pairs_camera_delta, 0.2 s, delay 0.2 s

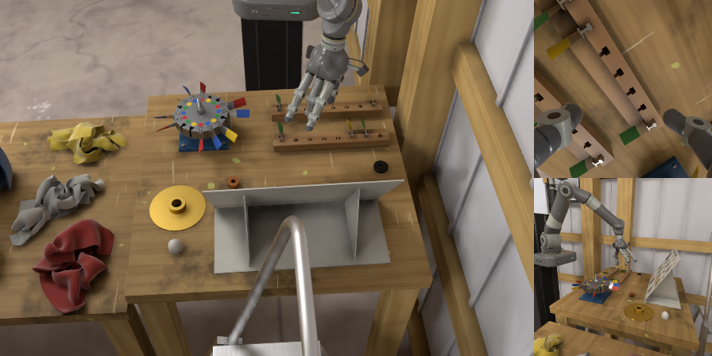R 145 -194 1557, -9 76 64, -53 51 -68, 83, tips 0 -54 176, 30 125 157, 0 52 178, -30 124 157. Base. Camera 1217, -3 -63 -77

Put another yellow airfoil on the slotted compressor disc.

position x=+82 y=+22 z=+46 rotation rx=-1.2 ry=-20.0 rz=-24.6 grip=+1 thumb thumb_x=+0 thumb_y=+0 thumb_z=+0 index index_x=+0 index_y=+0 index_z=+0 middle middle_x=+0 middle_y=+0 middle_z=+0 ring ring_x=+0 ring_y=+0 ring_z=+0 | base forward=+0 left=+0 turn_left=+0.0
